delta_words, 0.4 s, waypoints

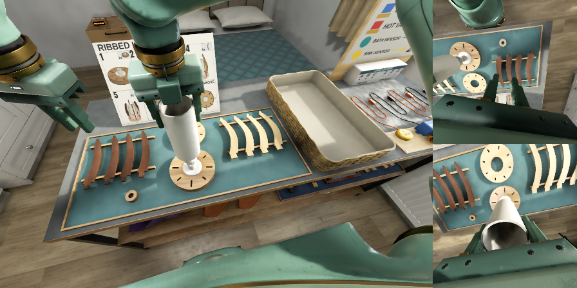R -80 255 248, 0 100 1, 97 0 23, 70. L -277 247 221, 0 100 1, -99 -1 12, 26. Base. Camera 522, 0 82 58, 100 0 0

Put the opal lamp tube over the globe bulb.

R down 44 near 1 tipaway 1 close 10 L right 0 B500500500
